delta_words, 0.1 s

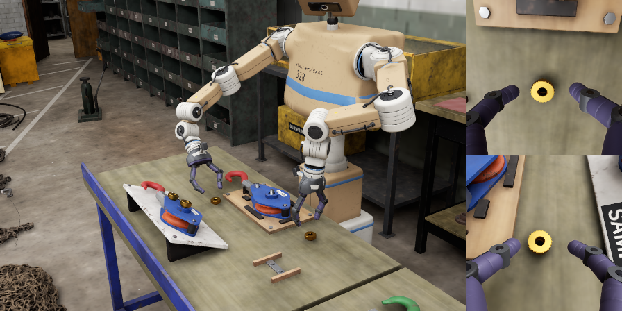R -109 755 1580, 35 66 -67, -87 -3 -49, 52, tips 0 -35 146, 0 34 147. L 193 749 1326, -9 100 4, 82 5 56, 55, tips 0 36 146, 0 -36 147. Base. Camera 807, -1 37 93, 100 4 0

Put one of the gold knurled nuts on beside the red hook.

R right 0t500500501i500500500 L right 5 down 4 near 14 tipnear 2 cw 5 tipright 4t500500500i500500500 B500500500
